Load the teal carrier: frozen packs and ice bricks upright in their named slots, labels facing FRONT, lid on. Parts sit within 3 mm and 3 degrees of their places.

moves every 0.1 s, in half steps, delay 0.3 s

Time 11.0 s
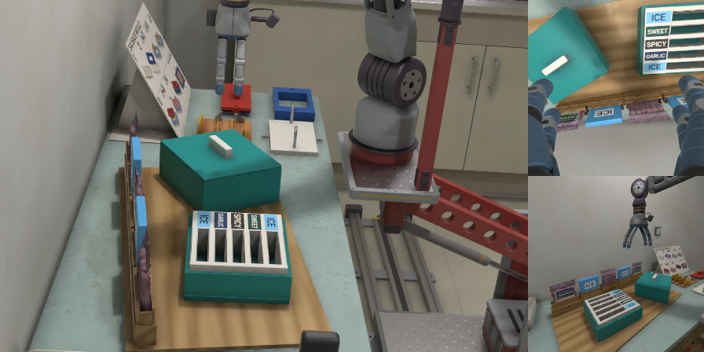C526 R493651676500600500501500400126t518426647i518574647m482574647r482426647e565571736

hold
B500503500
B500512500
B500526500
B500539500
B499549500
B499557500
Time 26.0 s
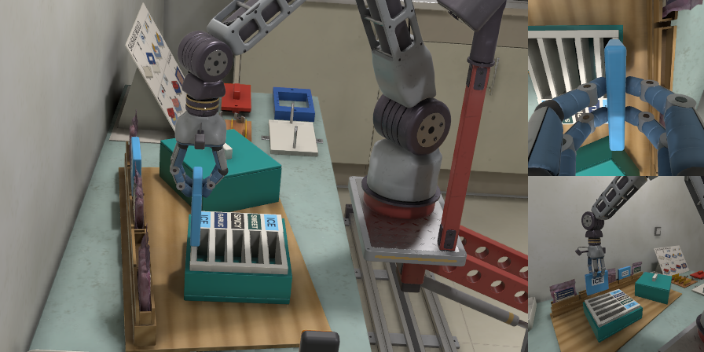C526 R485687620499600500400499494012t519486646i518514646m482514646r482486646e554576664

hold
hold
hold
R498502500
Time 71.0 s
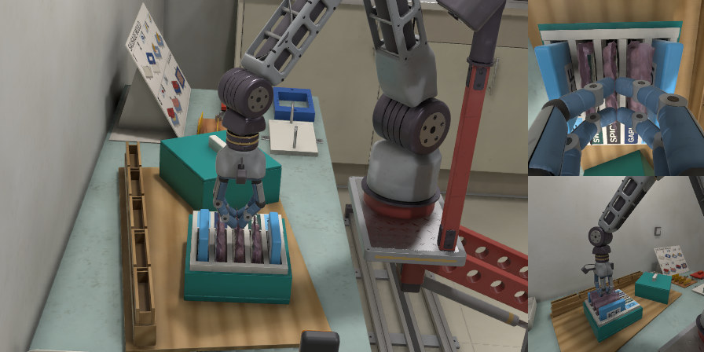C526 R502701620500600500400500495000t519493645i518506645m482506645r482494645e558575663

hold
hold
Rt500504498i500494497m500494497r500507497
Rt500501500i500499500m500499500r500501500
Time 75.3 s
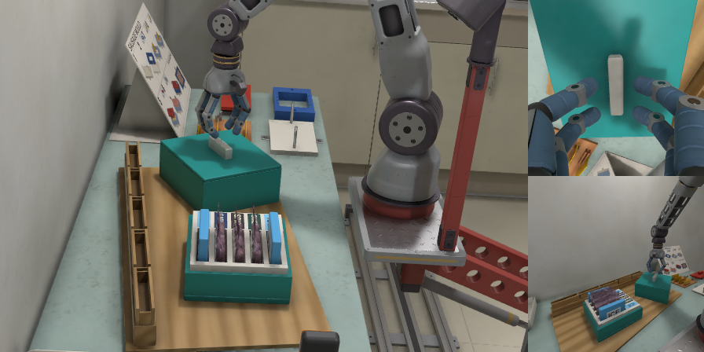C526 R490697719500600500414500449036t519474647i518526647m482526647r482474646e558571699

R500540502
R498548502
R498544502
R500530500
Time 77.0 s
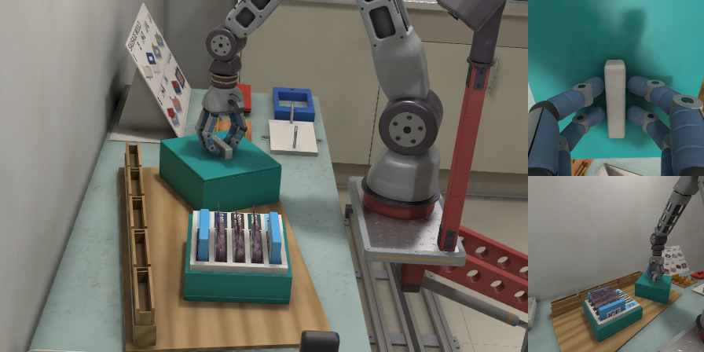C526 R490708719500600500414500449019t519483647i518518647m482518647r482481646e551575702

Rt500499500i500500499m500500499r500504501
Rt500502499i500498499m500498499r500499500
Rt500515495i500482492m500481492r500517493
Rt500526487i500465481m500464481r500533481
Rt500533480i500455469m500455469r500543470
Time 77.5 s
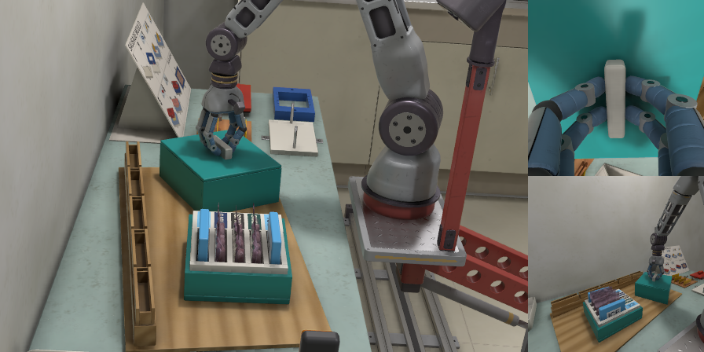C526 R490708719500600500414500449018t519483647i518517647m482517647r482483647e551575702

Ri500456470r500542472
Rm500457470
hold
hold
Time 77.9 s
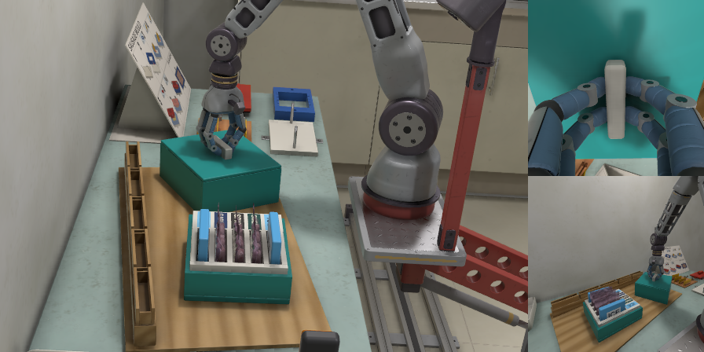C526 R490708719500600500414500449012t519486646i518514646m482514646r482486646e550575702

R500478500
R500454498
R502422486502504500500
R505400470500510500500
R509390445500514500500
R510398425500518500500
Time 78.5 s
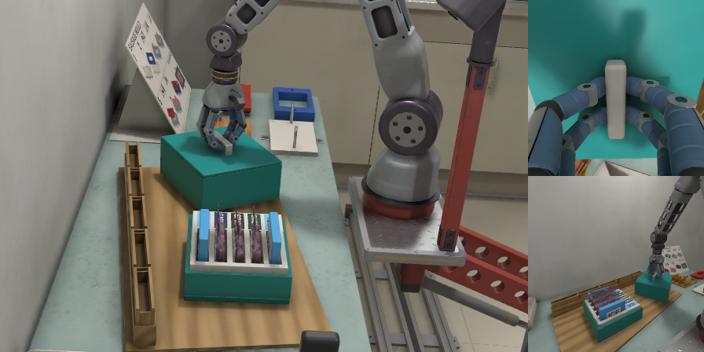C526 R490702719500600500414500449012t519486646i518514646m482514646r482486645e556572699

R514414403500518500500
R517428393498518500500
R518442385498518500500
R517452381498518500500
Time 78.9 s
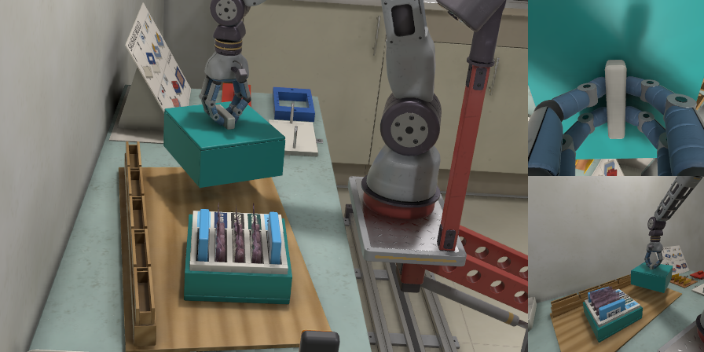C526 R492679704499600501408500460012t519486646i518514646m482514646r482486645e573567692

R518462375498518500500
R518468373498518498500
R519476371498518500500
R519482371498518500500
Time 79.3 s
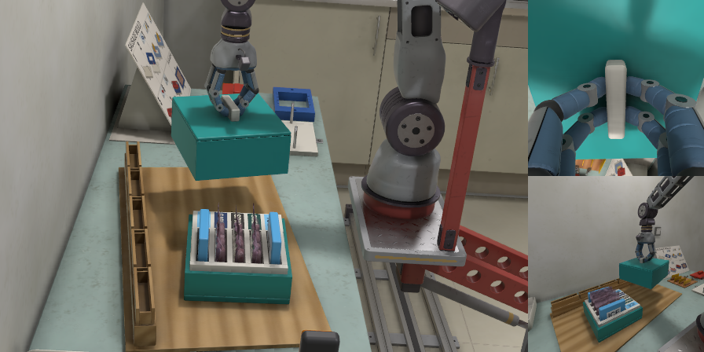C526 R495670683499600501405499470012t519486646i518514646m482514646r482486645e582566688

R519488371498518500500
R519494369498518500500r500541473
R519504369498516500500
R518518377498512500500
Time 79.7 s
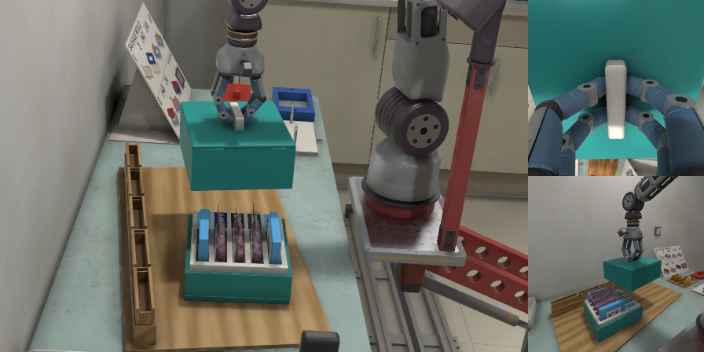C526 R499665653499600501401500485012t519486646i518514646m482514646r482486645e581566685

R509552416498508500500
R502582460
R500590490
R500578498
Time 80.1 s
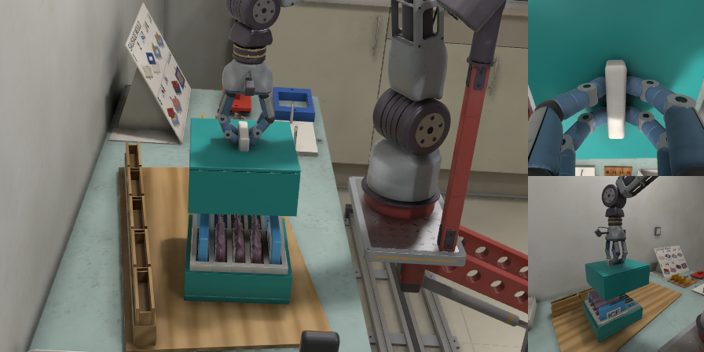C526 R503667631499600501400499493012t519486646i518514646m482514646r482486645e575567678

R500556500
R500536500
R502516500
hold
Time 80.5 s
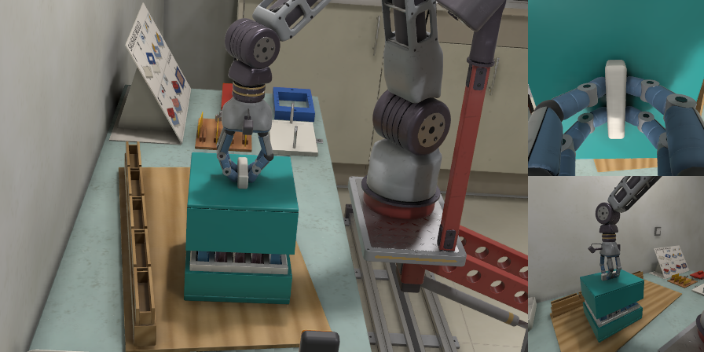C526 R503684628500600500400500494012t519486646i518514646m482514646r482486645e568570673

hold
hold
R500500500i500456469m500457469r500540474
R500504500
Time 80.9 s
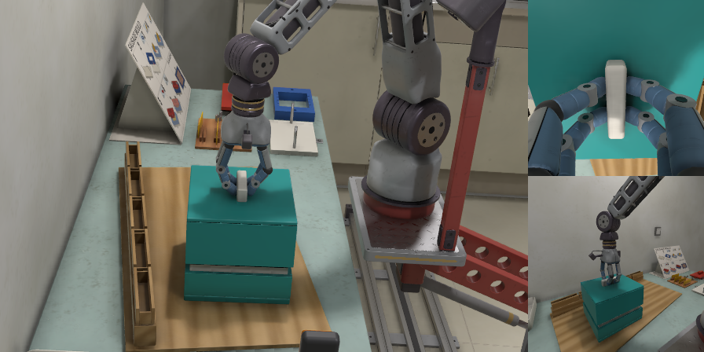C526 R503688628499600500400499494012t519486646i518514646m482514646r482486645e567570672

R500506500500498502500
R500508500
R500510500
R500510500
R500510500
